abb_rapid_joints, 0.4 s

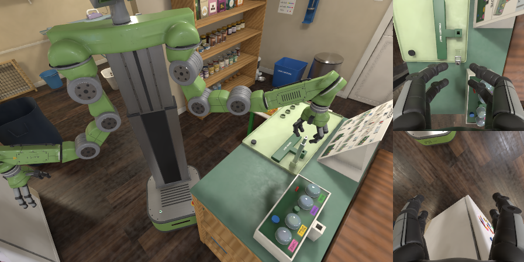R joints 75 -6 45 79 106 164 37, 189 -583 106, 0 0 -100, 100 -10 0, 126, tips 18 -74 147, 18 74 147, -18 74 147, -18 -74 147. L joints 59 18 70 28 113 152 -94, 337 652 245, -3 6 -100, 87 49 0, 40, tips 19 28 146, 18 -28 146, -18 -28 147, -18 28 146. Torso joints 696. Base. Camera 801 99 853, -72 11 -69, 22 97 -8
T_ROB_R: MoveAbsJ [74.5,-6.2,44.9,79.4,105.7,164.3,36.7], vmax, fine, tool0;
T_ROB_R: g_MoveTo 126.1;
T_ROB_R: Set_thumb [18.4,-73.8,146.7];
T_ROB_R: Set_index [18.4,73.7,146.7];
T_ROB_R: Set_middle [-18.4,73.7,146.7];
T_ROB_R: Set_ring [-18.4,-73.7,146.7];
T_ROB_L: MoveAbsJ [59.0,18.4,70.0,28.0,113.1,151.6,-94.3], vmax, fine, tool0;
T_ROB_L: g_MoveTo 39.5;
T_ROB_L: Set_thumb [18.5,27.8,146.4];
T_ROB_L: Set_index [18.4,-27.7,146.5];
T_ROB_L: Set_middle [-18.4,-27.6,146.5];
T_ROB_L: Set_ring [-18.4,27.8,146.4];
Set_torso [695.9];
Set_base [0.0,0.0,0.0];

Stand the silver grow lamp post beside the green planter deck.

T_ROB_R: Set_middle [-18.4,73.6,146.7];
T_ROB_R: Set_ring [-18.4,-73.6,146.7];
T_ROB_L: MoveAbsJ [59.0,17.5,69.4,29.2,113.6,151.0,-93.7], vmax, fine, tool0;
T_ROB_L: g_MoveTo 33.8;
T_ROB_L: Set_thumb [18.5,23.5,145.4];
T_ROB_L: Set_index [18.4,-20.7,145.0];
T_ROB_L: Set_middle [-18.4,-20.6,145.0];
T_ROB_L: Set_ring [-18.4,20.8,144.9];
Set_base [0.0,0.1,0.0];
